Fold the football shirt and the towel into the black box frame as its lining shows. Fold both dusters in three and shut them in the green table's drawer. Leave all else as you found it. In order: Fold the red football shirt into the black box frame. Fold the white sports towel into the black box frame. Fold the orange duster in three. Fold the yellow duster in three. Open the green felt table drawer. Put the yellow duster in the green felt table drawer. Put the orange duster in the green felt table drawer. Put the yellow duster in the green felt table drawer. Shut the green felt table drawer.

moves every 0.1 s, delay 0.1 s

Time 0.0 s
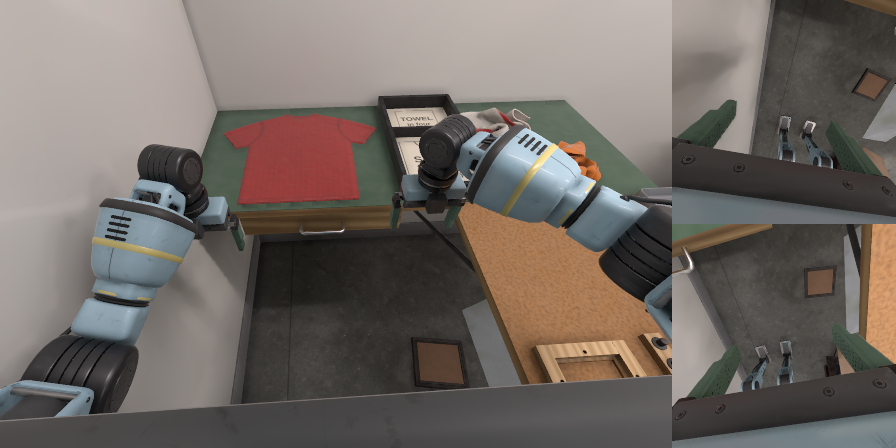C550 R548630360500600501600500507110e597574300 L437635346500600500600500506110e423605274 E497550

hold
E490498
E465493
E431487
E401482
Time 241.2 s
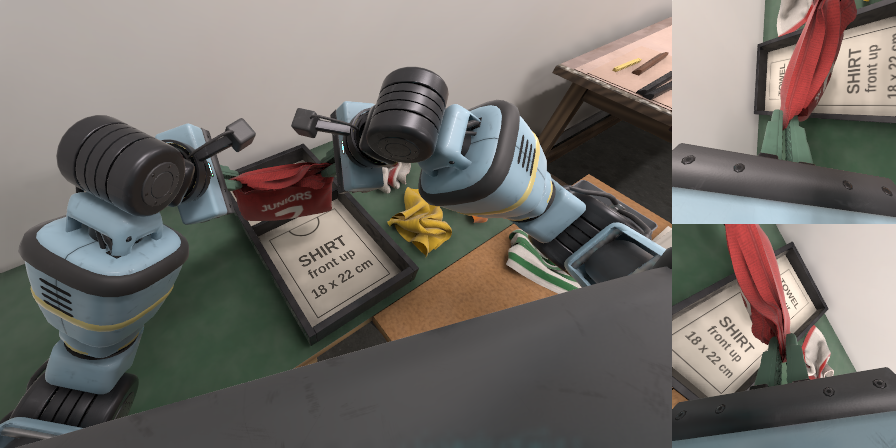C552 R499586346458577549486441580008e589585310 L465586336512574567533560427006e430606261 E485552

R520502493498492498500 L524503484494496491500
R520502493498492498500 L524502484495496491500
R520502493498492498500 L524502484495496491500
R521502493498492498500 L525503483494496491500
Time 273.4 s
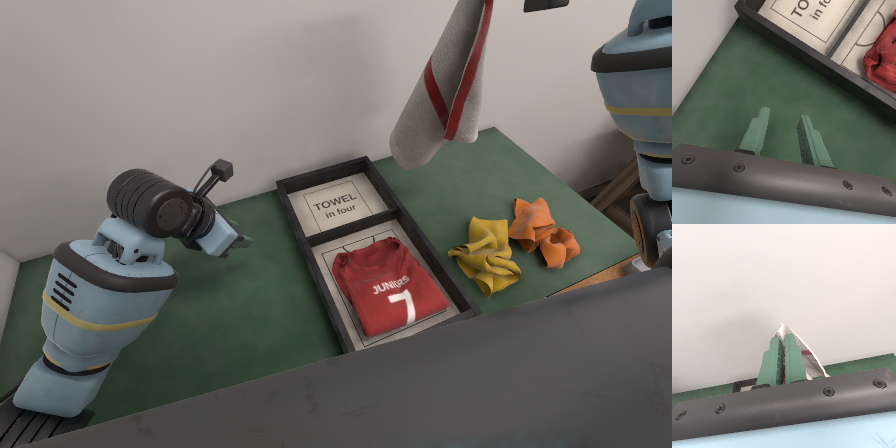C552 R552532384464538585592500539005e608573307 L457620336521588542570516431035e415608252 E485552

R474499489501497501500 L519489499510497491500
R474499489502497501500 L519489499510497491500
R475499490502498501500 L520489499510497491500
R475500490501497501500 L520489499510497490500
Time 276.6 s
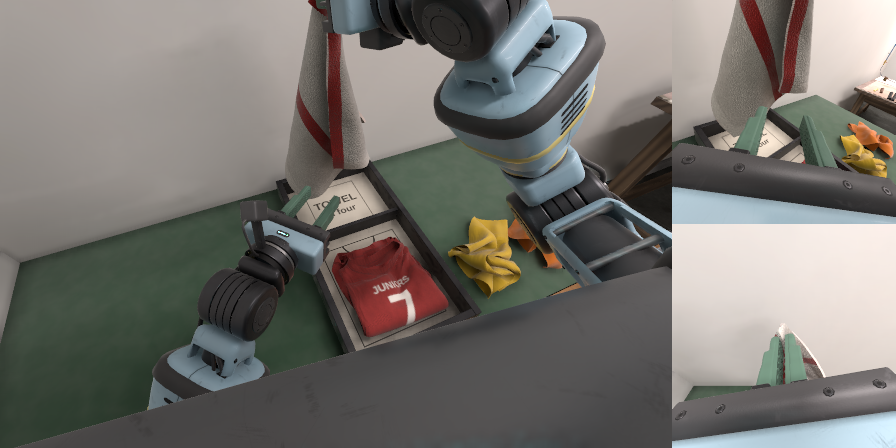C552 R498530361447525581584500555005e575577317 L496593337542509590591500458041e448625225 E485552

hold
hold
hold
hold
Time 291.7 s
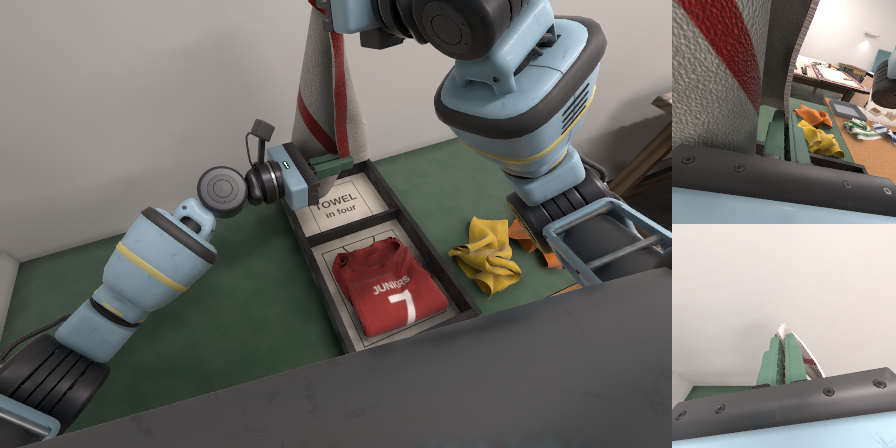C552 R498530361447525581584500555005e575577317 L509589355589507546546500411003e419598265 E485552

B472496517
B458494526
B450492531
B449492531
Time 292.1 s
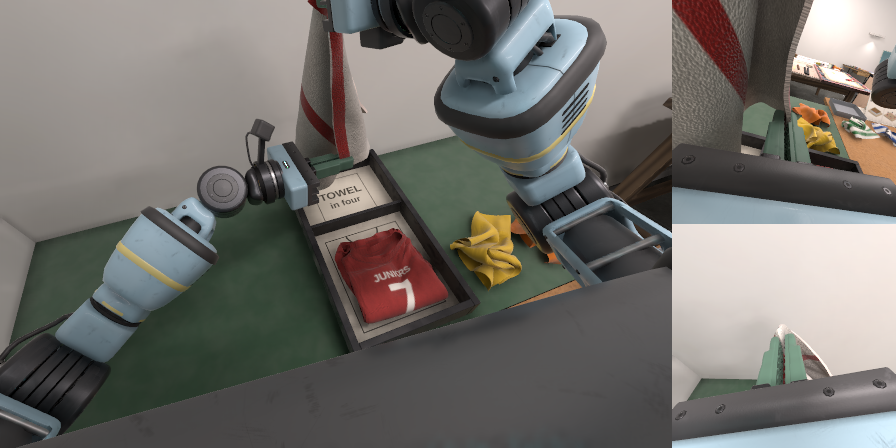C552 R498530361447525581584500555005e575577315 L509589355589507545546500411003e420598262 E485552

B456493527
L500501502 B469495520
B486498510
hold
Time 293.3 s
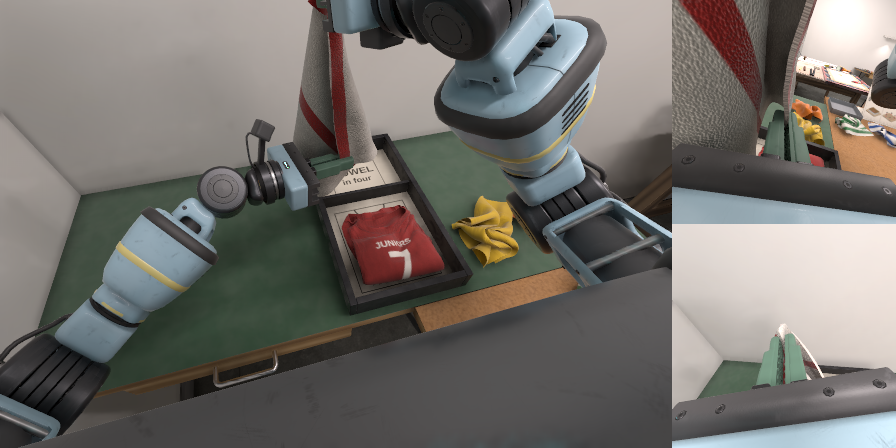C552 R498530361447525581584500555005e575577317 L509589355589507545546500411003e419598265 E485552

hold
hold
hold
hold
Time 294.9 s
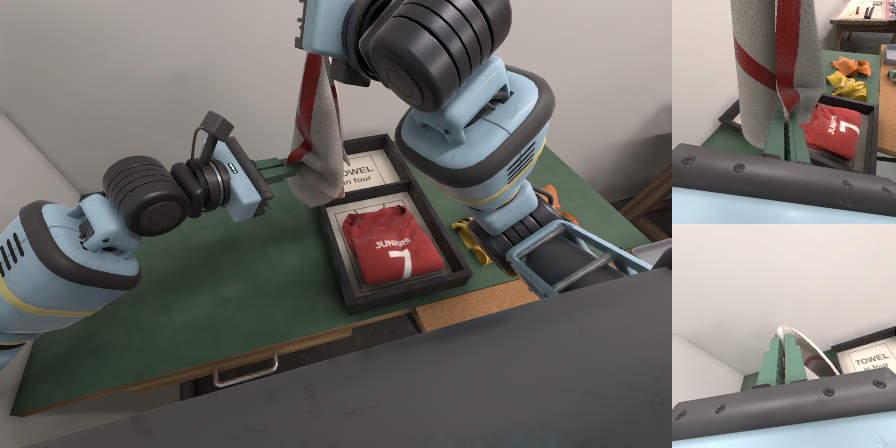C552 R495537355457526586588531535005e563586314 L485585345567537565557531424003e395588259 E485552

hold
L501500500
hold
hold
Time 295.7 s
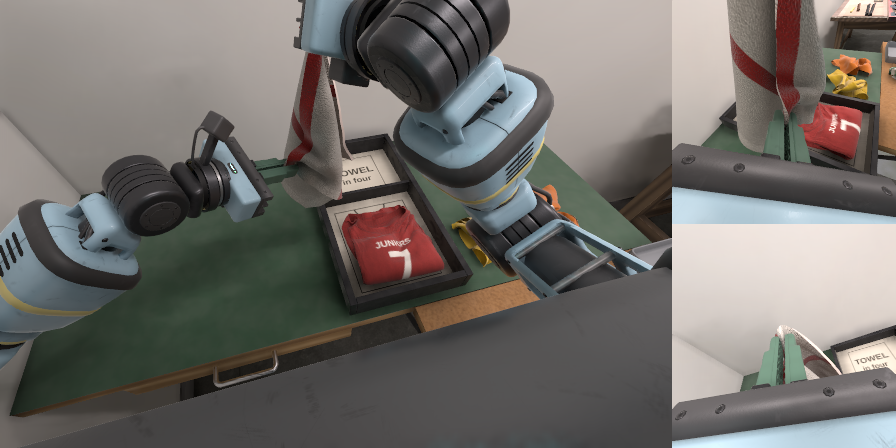C552 R495537355457526586588531535005e563586314 L485585345566537565557531424003e395588259 E485552

hold
hold
hold
hold
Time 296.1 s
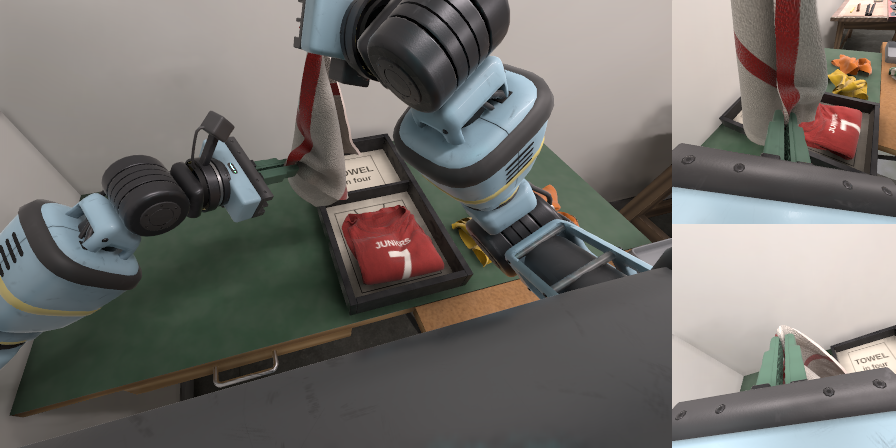C552 R495537355457526586588531535005e563586314 L485585345566537565557531424003e395588259 E485552

hold
hold
hold
hold
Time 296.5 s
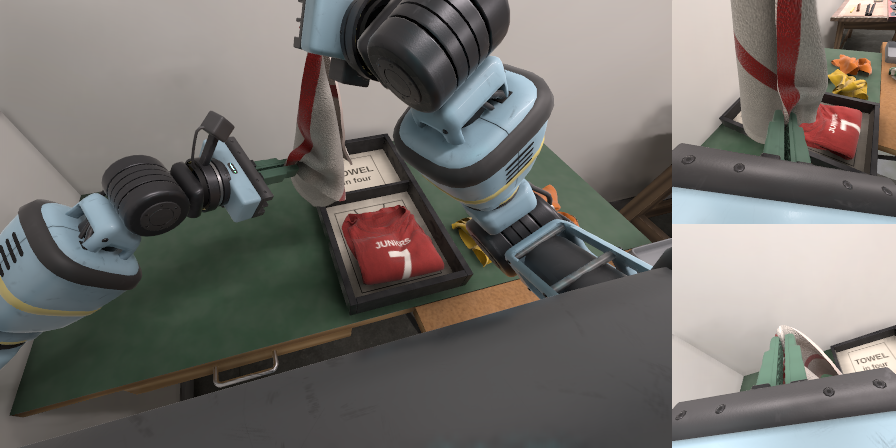C552 R495537355457526586588531535005e563586314 L485585345566537565557531424003e395588259 E485552

hold
hold
hold
hold
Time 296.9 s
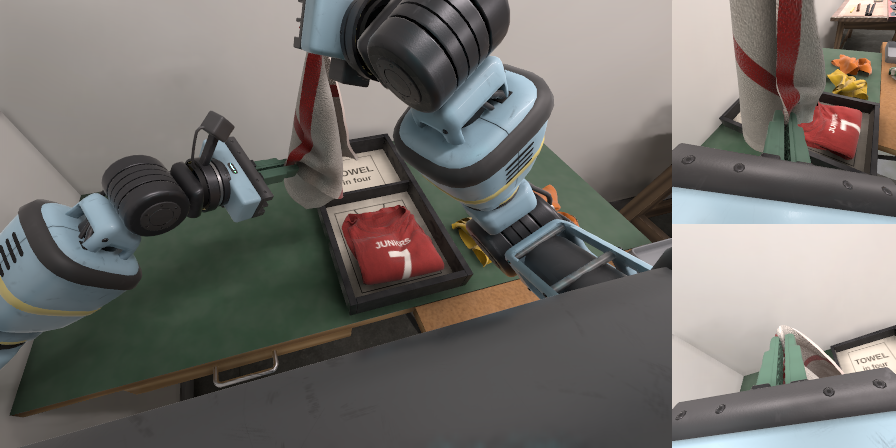C552 R495537355457526586588531535005e563586314 L485585345566537565557531424003e395588259 E485552

hold
hold
hold
hold
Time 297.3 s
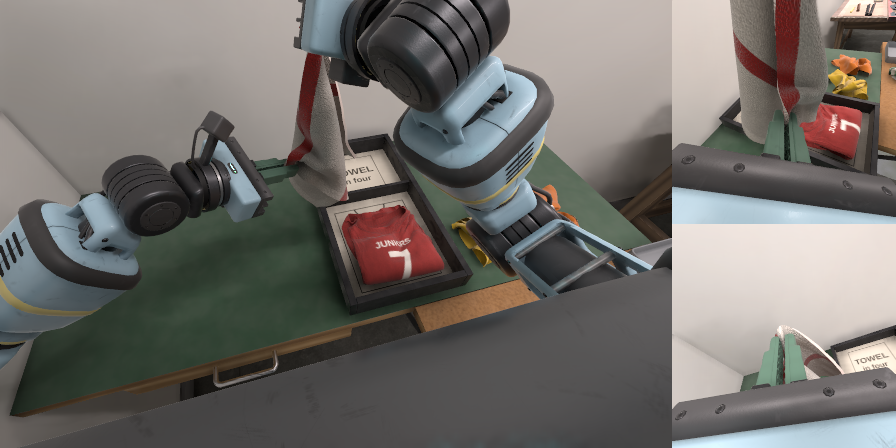C552 R495537355457526586588531535005e563586314 L485585345566537565557531424003e395588259 E485552

hold
hold
hold
hold
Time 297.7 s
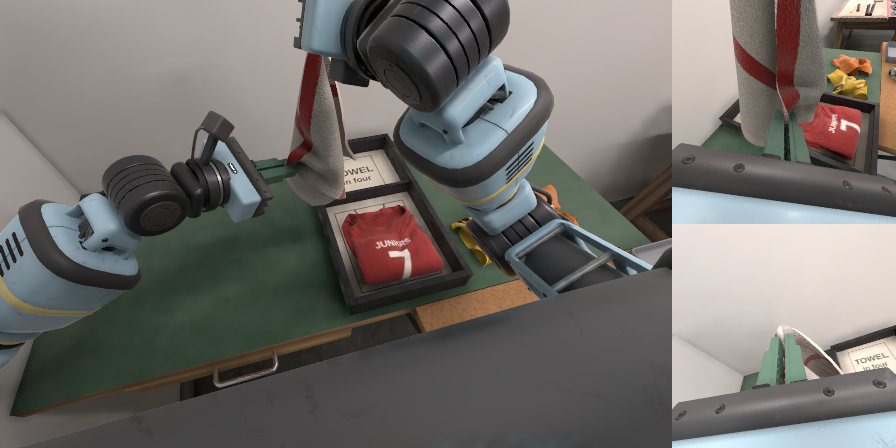C552 R495537355457526586588531535005e563586314 L485585345566537565557531424003e395588259 E485552

hold
hold
hold
hold
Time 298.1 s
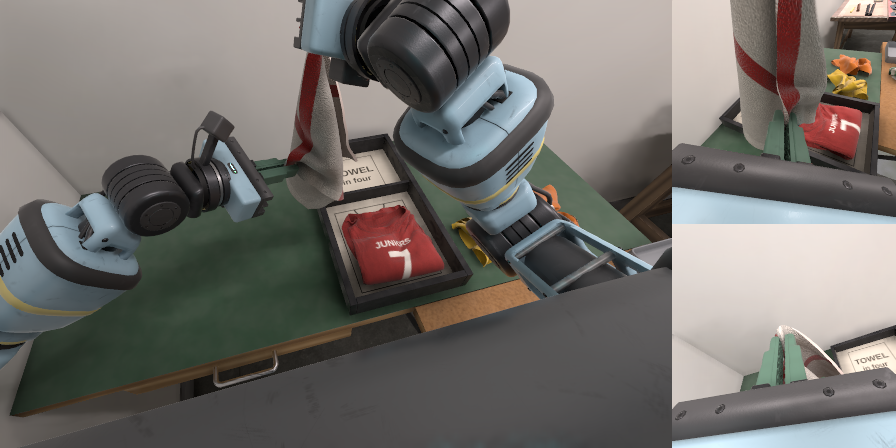C552 R495537355457526586588531535005e563586314 L485585345566537565557531424003e395588259 E485552

hold
hold
hold
hold
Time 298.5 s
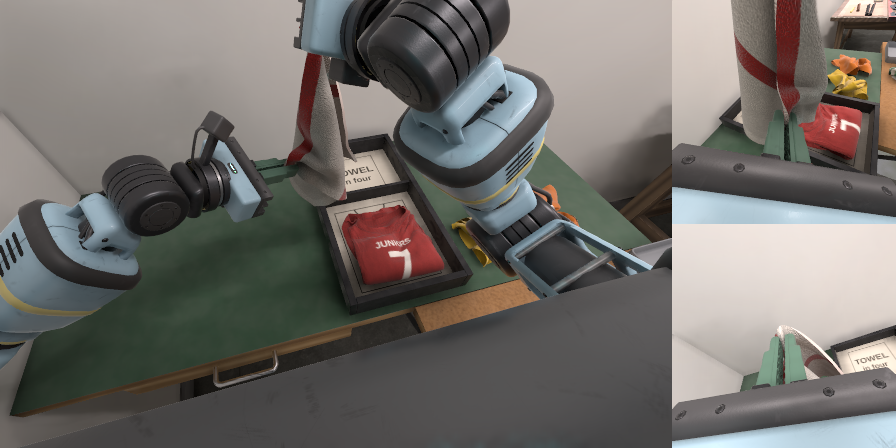C552 R495537355457526586588531535005e563586314 L485585345566537565557531424003e395588259 E485552

hold
hold
hold
hold
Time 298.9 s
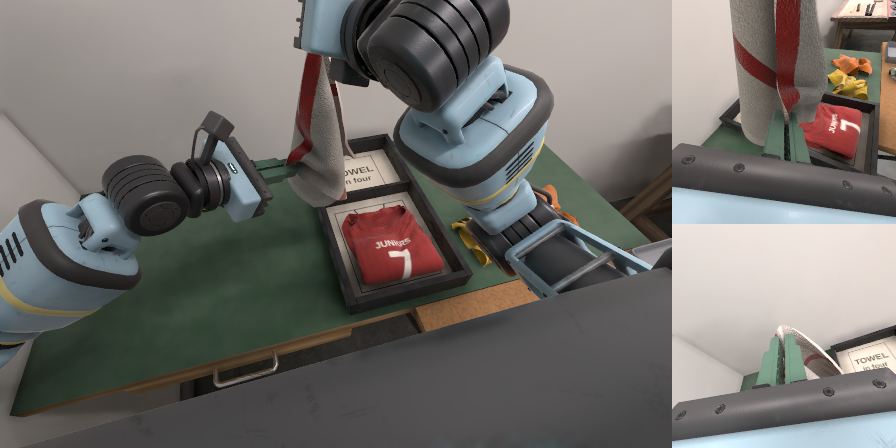C552 R495537355457526586588531535005e563586314 L485585345566537565557531424003e395588259 E485552

hold
hold
Le506509498
Le515521495
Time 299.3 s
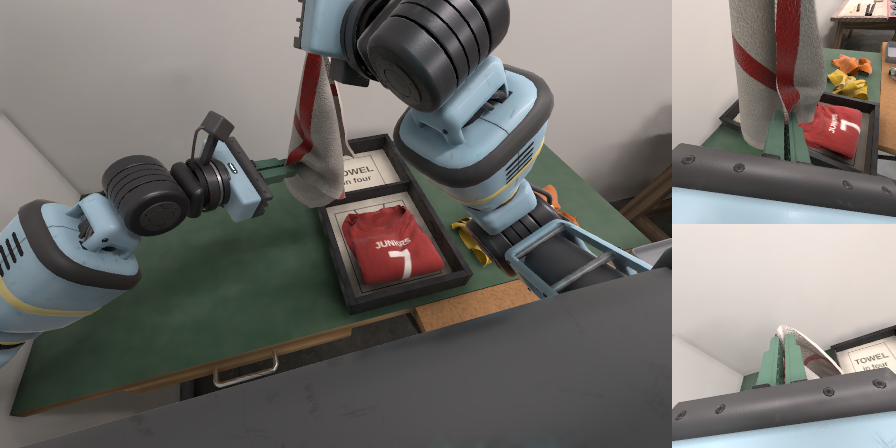C552 R495537355457526586588531535005e563586314 L485585345566537565557531424003e396589259 E485552

Le523528493
R500500500500500501500 Le526528492
Le529527493
Le531526493
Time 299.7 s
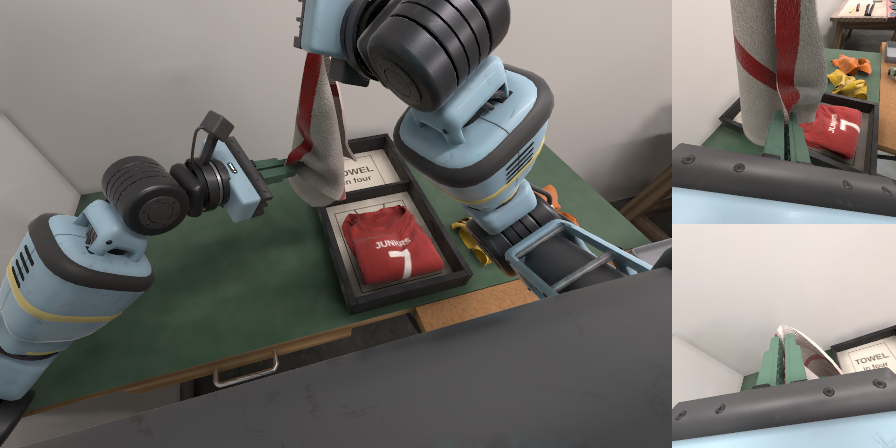C552 R495537355456526586588532535005e563586314 L485585345567537565557531424003e406601256 E485552

L501500500e534523493
Le536521493
Le538519494
Le539516494
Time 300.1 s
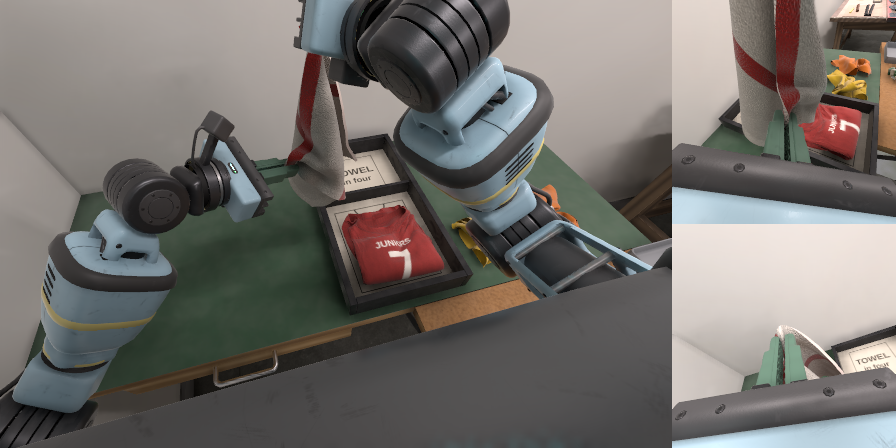C552 R495537355456526586588532535005e563586314 L485585345566537565557531424003e422610253 E485552

L500500500e532511496
Le516505498
hold
hold
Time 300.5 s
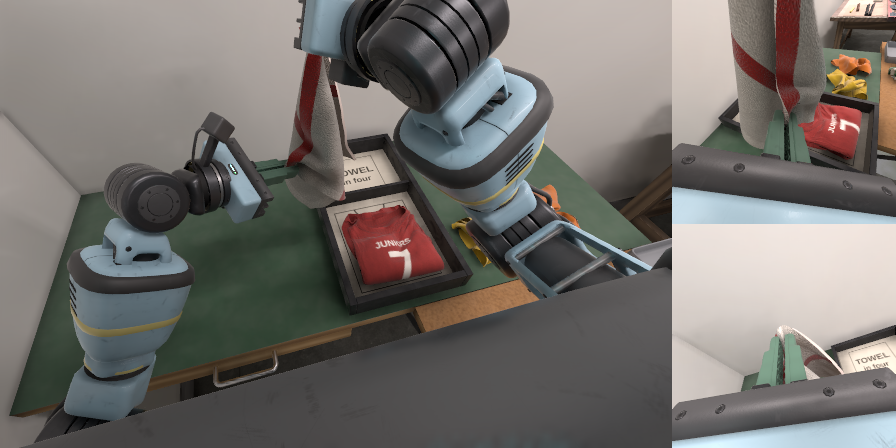C552 R495537355456526586588532535005e563586314 L485585345566537565557531424003e430613252 E485552

hold
hold
hold
hold
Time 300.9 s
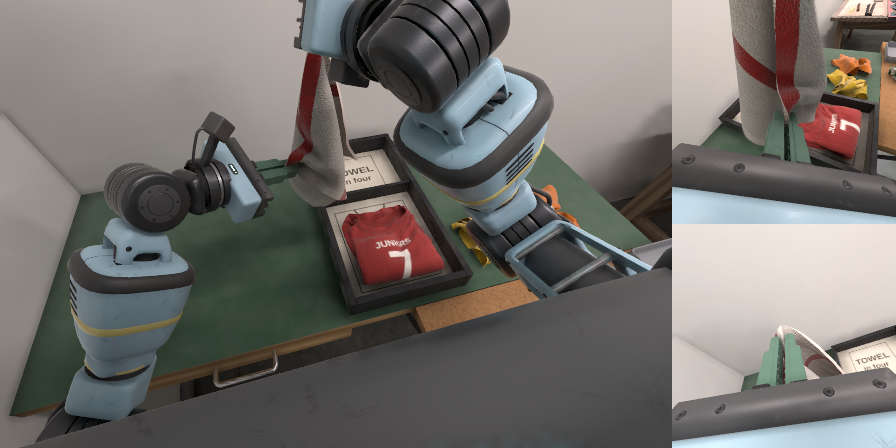C552 R495537355456526586588532535005e563586314 L485585345566537565557531424003e430613252 E485552

hold
hold
hold
hold
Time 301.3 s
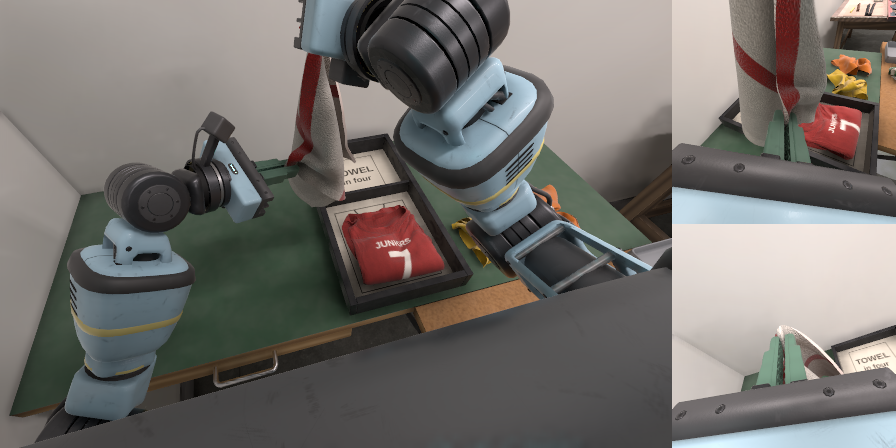C552 R495537355456526586588532535005e563586314 L485585345566537565557531424003e430613252 E485552

hold
hold
hold
hold
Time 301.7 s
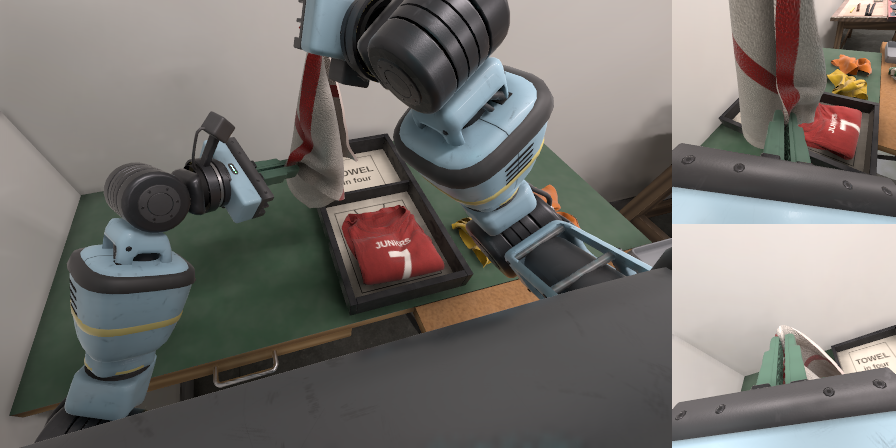C552 R495537355456526586588532535005e563586314 L485585345566537565557531424003e430613252 E485552

hold
hold
hold
hold
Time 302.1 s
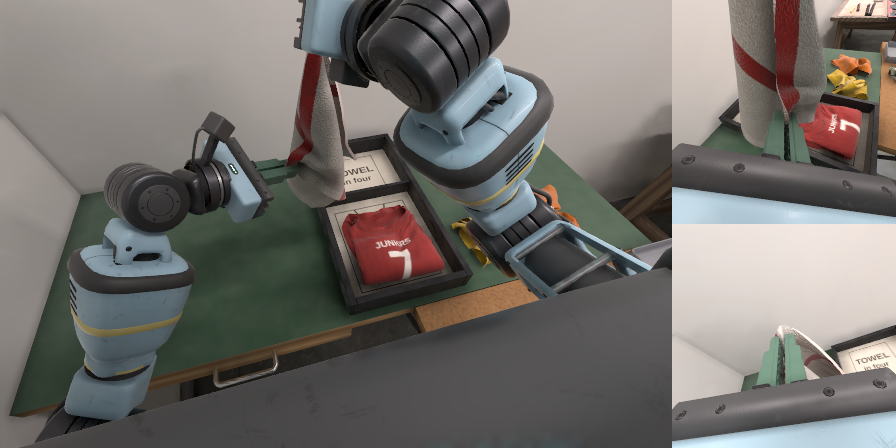C552 R495537355456526586588532535005e563586314 L485585345566537565557531424003e430613252 E485552

hold
hold
hold
R498505497497503504500 L487498496501495505500
R495511494495505507500 L474495493502489509500
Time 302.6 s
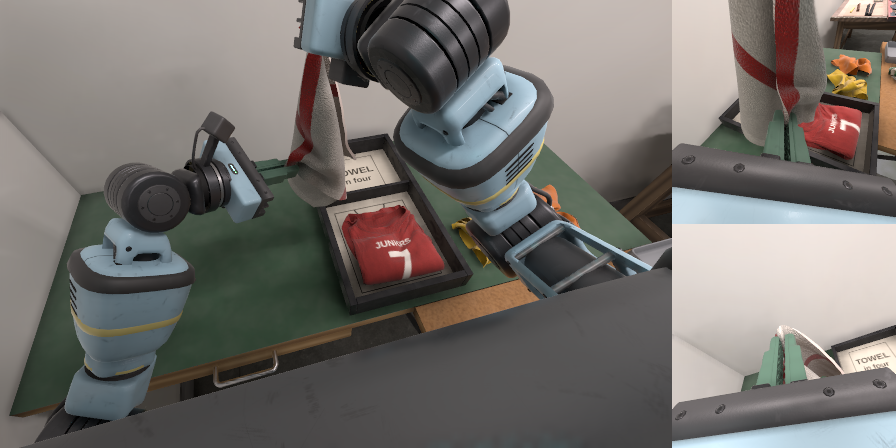C552 R495537355457526586588533534005e562587313 L485585345565538566557532425003e429613252 E485552

R493514492495506509500 L468494491503487511500
R494514493495507509500 L469494491503487511500
R495514494495507509500 L470495492502486511500e493501495
R495514494495506509500 L470495492502486511500e494500496
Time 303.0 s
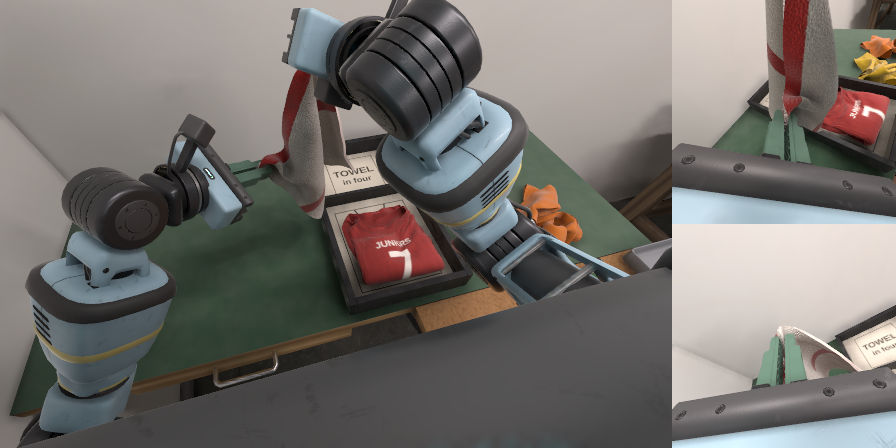C552 R493542353461528588586545524005e558591310 L473583342548543577564543436003e425613249 E485552

R494514493495506509500 L470494492502487511500e492499497
R494513493494506509500 L470494492503487512500
R494514493494506509500 L469494492503487512500
R494515494495506509500 L469494491502487511500
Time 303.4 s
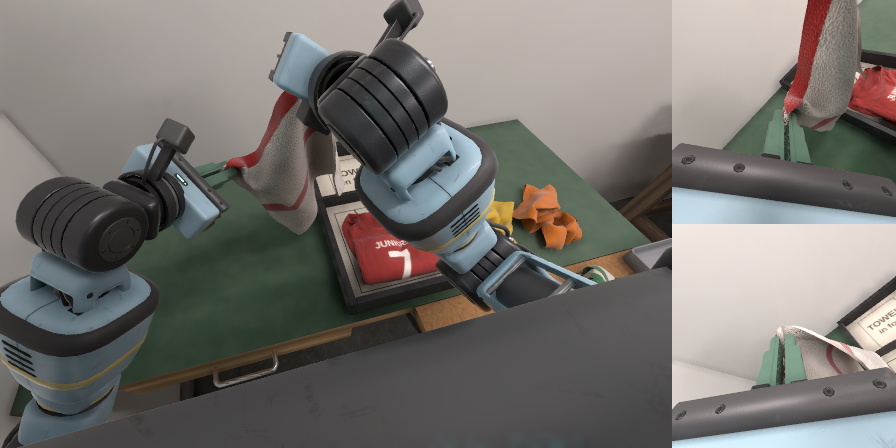C552 R490549349465530589580560511005e551598304 L458580337520546586567558453003e420613247 E485552

R494519495495507509500e493512487 L470494491502487511500
R494520495495506508500 L472495492502488510500
R496514497497504505500 L483497495502492507500
L494498499
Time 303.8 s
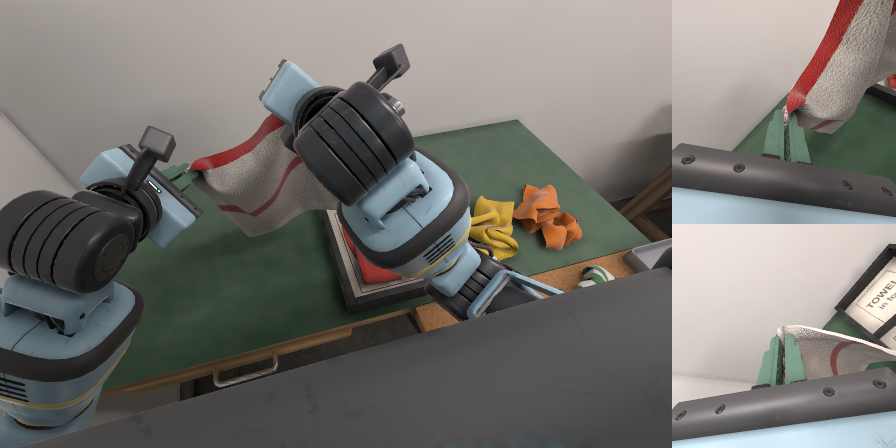C552 R487557347469533589572569500005e549603298 L445578334497545589564569467003e416612246 E485552

hold
hold
hold
hold
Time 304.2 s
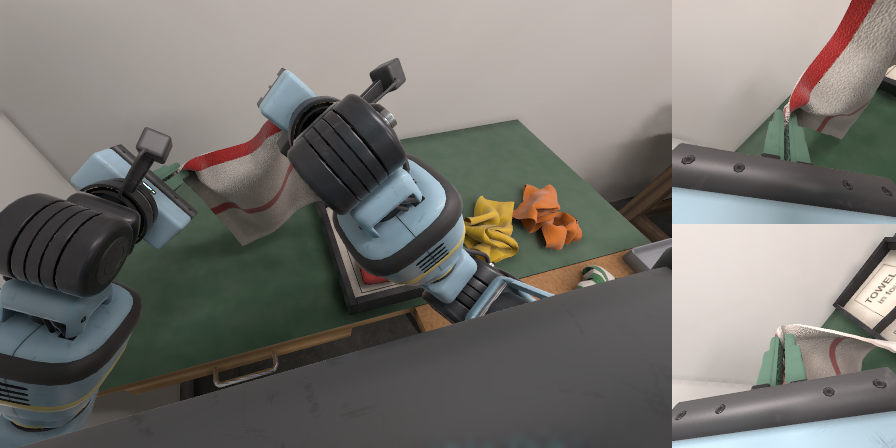C552 R487558347470533590572570499005e549603298 L445577334496545589564570468003e416612246 E485552

hold
hold
R497510498498502504500 L487498496501494504500
R494521495495505508500 L474495492502489509500
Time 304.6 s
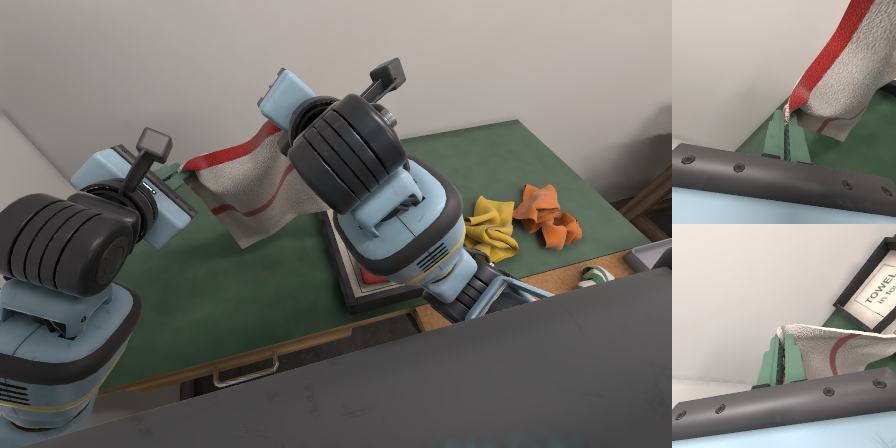C552 R487558347470533590571570498005e549604297 L444577334495545589564570469003e415612246 E485552

R493525494494507509500 L469494491503487511500
R493524495495507509500 L469494491503487512500
R493525495495506509500e498513482 L470494491502487512500
R494523495495506509500e498511484 L472494492502487510500
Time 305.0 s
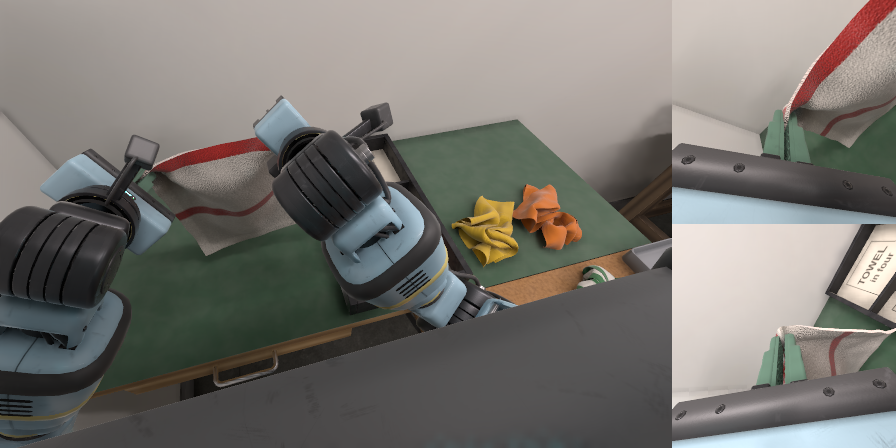C552 R484569345474536589560578486005e547610288 L431575329471539587555581483003e410611244 E485552

R496514497497504506500 L483496495502492506500
L494498498
hold
hold
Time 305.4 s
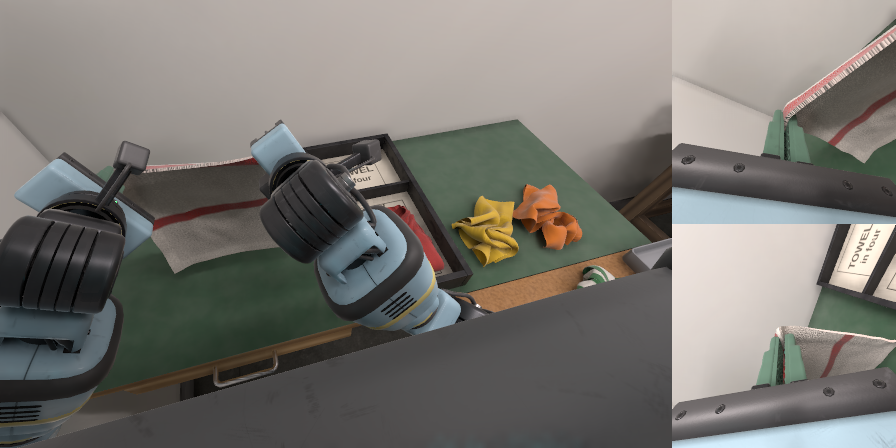C552 R482574344475538589554582481005e546612286 L425573328460534585550586489003e408610244 E485552

hold
hold
hold
hold
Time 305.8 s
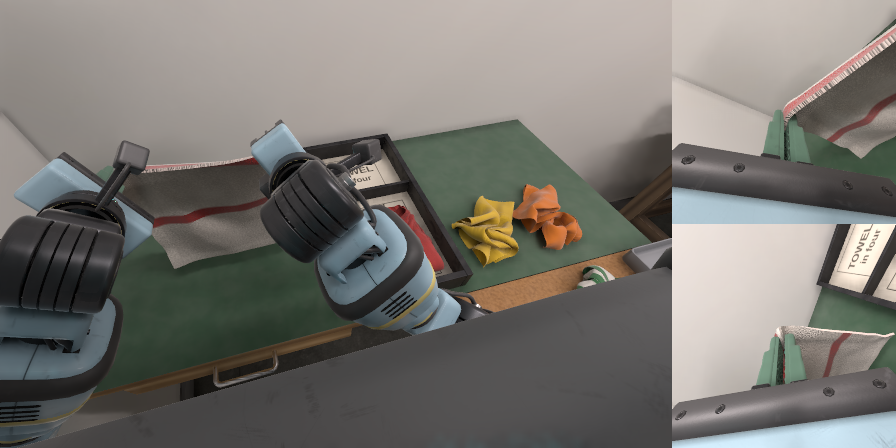C552 R482574344475538589554582481005e546612286 L425573328460534585551586489003e408610244 E485552

hold
hold
hold
hold
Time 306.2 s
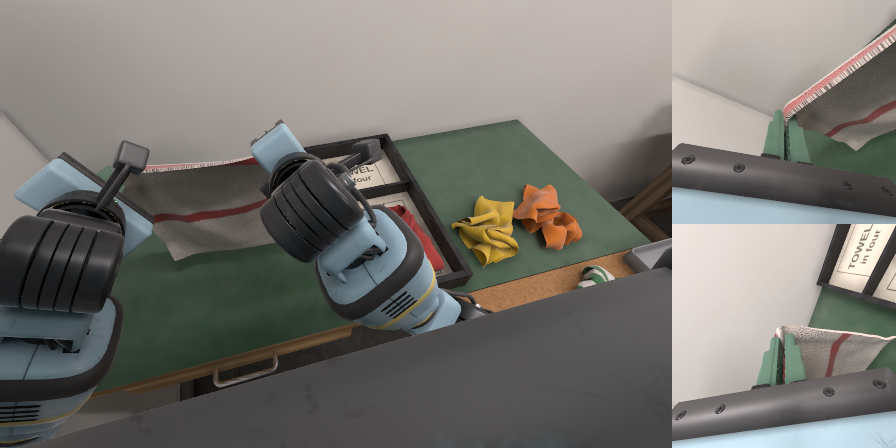C552 R483574344475538589554582481005e546612286 L425573328460534585551586489003e408610244 E485552

hold
hold
L499500500
hold
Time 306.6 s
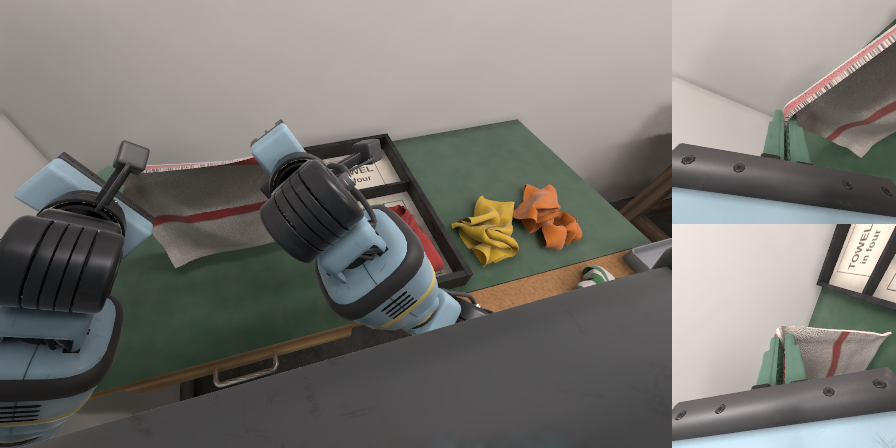C552 R483574344475538589554582481005e546612286 L425573328460534585551586489003e408610244 E485552

hold
hold
hold
hold
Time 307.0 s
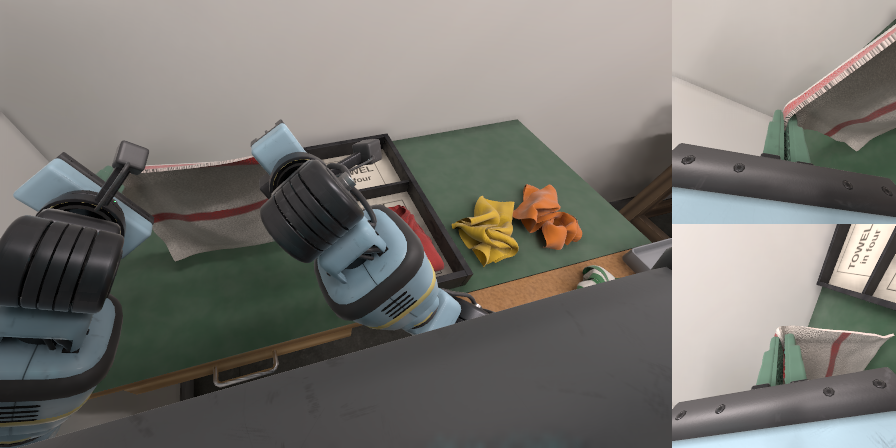C552 R483574344475538589554582481005e546612286 L425573328460534585551586489003e408610244 E485552

hold
hold
hold
hold
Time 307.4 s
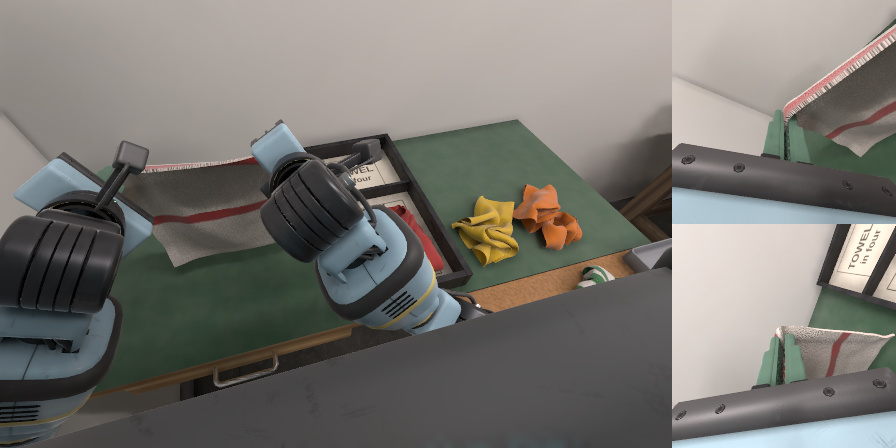C552 R483574344475538589554582481005e546612286 L425573328460534585551586489003e408610244 E485552

hold
hold
hold
hold
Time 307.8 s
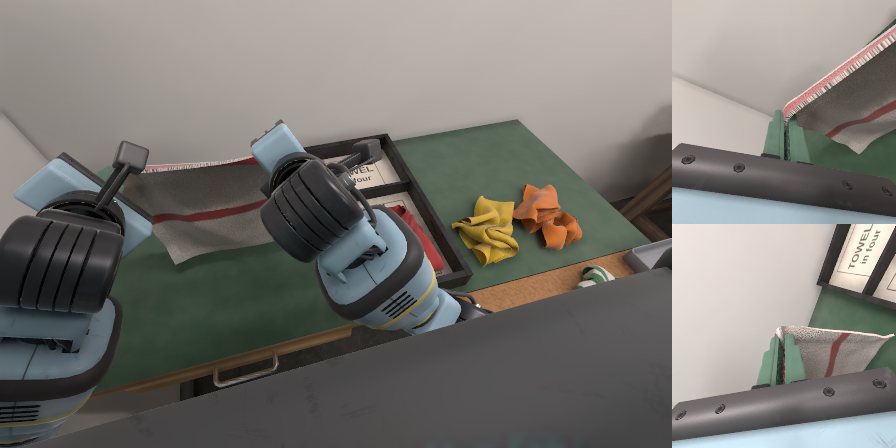C552 R483574344475538589554582481005e546612286 L425573328460534585551586489003e408610244 E485552

hold
hold
hold
hold
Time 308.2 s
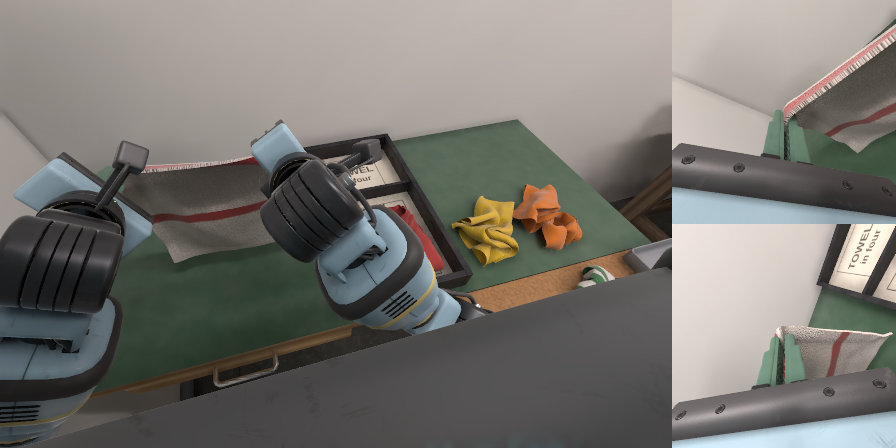C552 R483574344475538589554582481005e546612286 L425573328460534585551586489003e408610244 E485552

hold
hold
hold
hold
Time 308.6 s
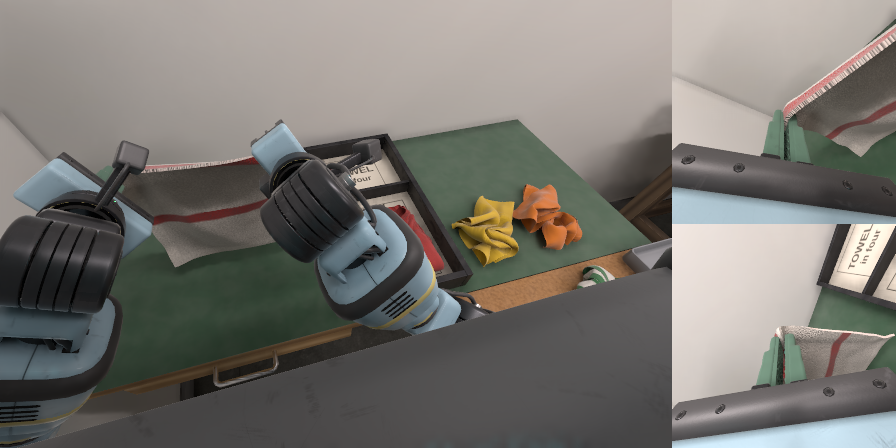C552 R483574344475538589554582481005e546612286 L425573328460534585551586489003e408610244 E485552

hold
hold
hold
hold
